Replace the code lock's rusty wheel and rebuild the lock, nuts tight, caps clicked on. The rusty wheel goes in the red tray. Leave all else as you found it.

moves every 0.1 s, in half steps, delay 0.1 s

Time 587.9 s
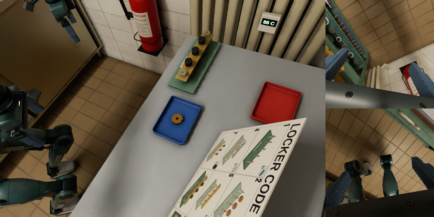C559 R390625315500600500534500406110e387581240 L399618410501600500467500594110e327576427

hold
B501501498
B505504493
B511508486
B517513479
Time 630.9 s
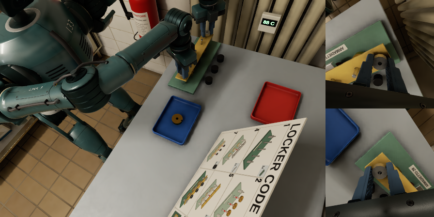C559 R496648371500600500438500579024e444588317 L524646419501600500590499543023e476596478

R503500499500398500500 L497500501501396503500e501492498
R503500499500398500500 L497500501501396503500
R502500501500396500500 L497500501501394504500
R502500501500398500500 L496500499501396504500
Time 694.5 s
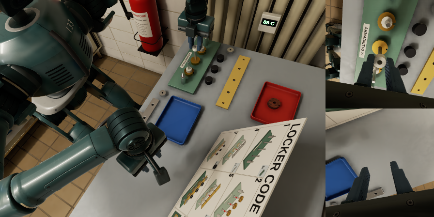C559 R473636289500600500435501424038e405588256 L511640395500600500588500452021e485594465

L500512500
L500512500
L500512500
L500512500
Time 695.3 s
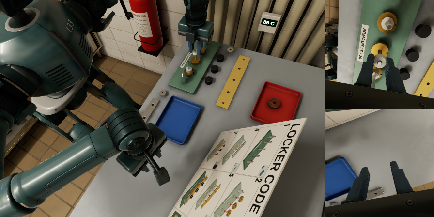C559 R473636289500600500435501424038e405588256 L511645395500600500588500452021e485596465

L500512500
L500512500
L500512500
L500512500
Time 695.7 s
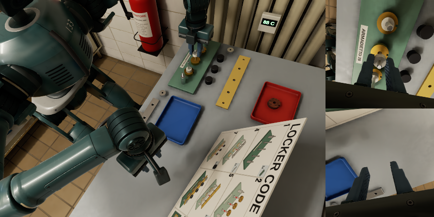C559 R473636289500600500435501424038e405588256 L511648395500600500588500452021e485597466

L498510499
L498510499
L500512500
L500512500
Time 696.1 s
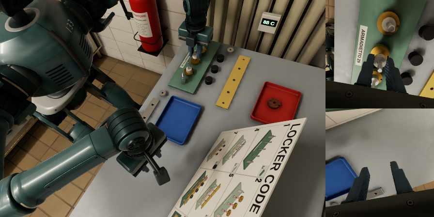C559 R473636289500600500435501424038e405588256 L511650395500600500588500452021e485598466

L500512500
L500512500
L500512500
L500510500
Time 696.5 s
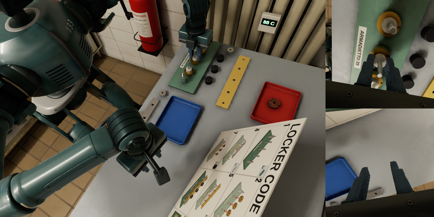C559 R473636289500600500435501424038e405588256 L511653395500600500588500452021e485599466

L500508500
hold
hold
L500502500500500500538
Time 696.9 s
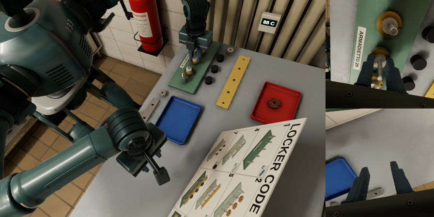C559 R473636289500600500435501424038e405588256 L511654395500600500588500452021e485599466

hold
L500502500
hold
hold
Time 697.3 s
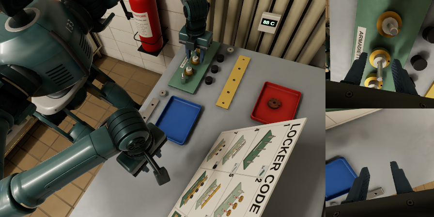C559 R473636289500600500435501424038e405588256 L511655395500600500588500452049e485599466

hold
L500492500
L500472500
L500452500
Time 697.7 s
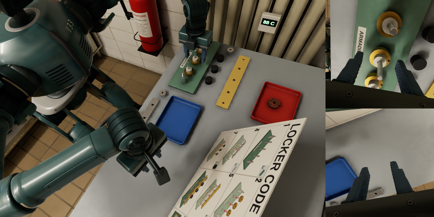C559 R473636289500600500435501424038e405588256 L511653395500600500588500452059e485599466

L502438501
L499438496e502476492
L488452486e504474489
L474470471
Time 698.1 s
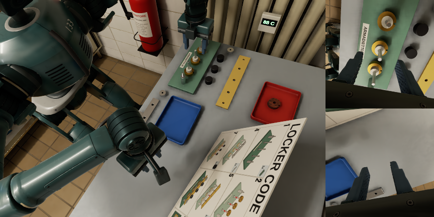C559 R473636289500600500435501424038e405588256 L510641394500600500588500452059e485595465

L453486449
L438498432
L431508426
L429512421
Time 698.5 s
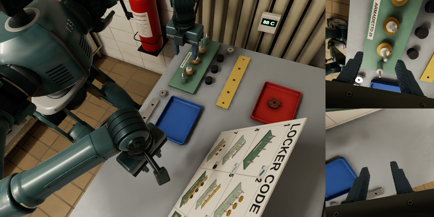C559 R473636289500600500435500424038e405588256 L499638382500600500588500452059e488592458

L429514421500500500500e524488424
L430518423e520486418
L430520423
L431522426
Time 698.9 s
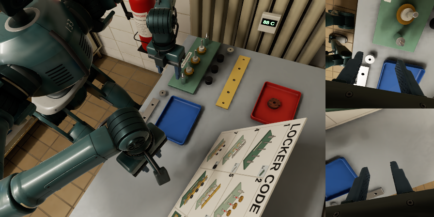C559 R473636289500600500435500424038e405588256 L484642365500600500588500452059e494590442

L433524426500500500500
L433528426
L433532426
L438534430e491508411
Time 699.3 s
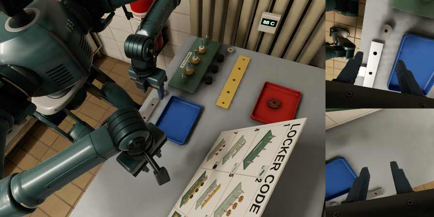C559 R473636289500600500435500424038e405588256 L469647349501600500588500452059e495591422

L446538439
L462536456
L480532477
L492526491
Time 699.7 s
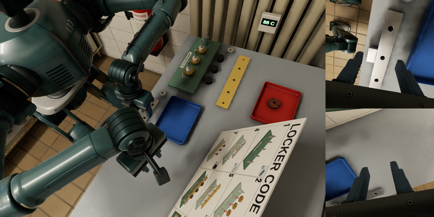C559 R473636289500600500435500424038e405588256 L458656337500600500588500452059e493595403

hold
L500504500
L500500500
hold
L500504500
